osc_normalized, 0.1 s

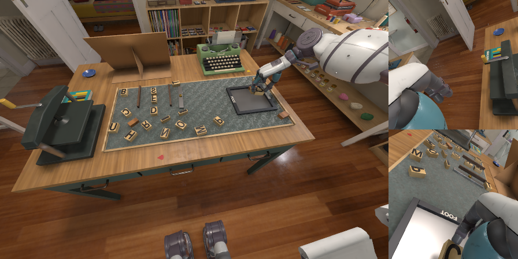R 696 -496 88, 1 1 -100, 26 97 2, 27, tips 21 25 153, 22 90 154, 9 55 79. L 370 563 395, 0 1 -100, -88 -48 0, 119, tips 22 14 152, 30 -130 154, 6 -130 154. Base. Camera 220 -16 563, 53 -12 -84, -23 -97 0

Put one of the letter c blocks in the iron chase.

[0.034, -0.041, -0.024, 0.001, 0.004, 0.074, 0.79, 0.000, 0.000, 0.000, 0.000, 0.000, 0.000, 0.000, 0.000, 0.000, 0.000, 0.000, 0.000, 0.000, 0.000, 0.000, -1.00, 0.000, 0.000, 0.000, 0.000, 0.000, 0.000, 0.000, 0.000, 0.000, 0.000, 0.000, 0.000]
